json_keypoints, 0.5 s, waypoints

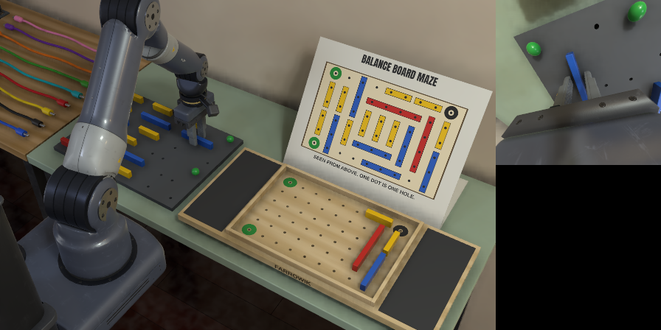R 524 98 32, -1 -1 -100, -100 1 1, 26. Base. Camera -458 -754 1130, 60 42 -68, 56 -83 -2
{"arm": {"points": [525.8, 98.4, 152.2, 547.5, 97.5, 32.0, 501.5, 98.1, 32.5]}, "base": [0.0, 0.0, 0.000]}

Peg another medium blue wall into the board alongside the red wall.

{"arm": {"points": [525.4, 99.1, 152.7, 534.3, 98.4, 32.6, 514.3, 98.7, 32.8]}, "base": [-0.2, -0.1, 0.000]}
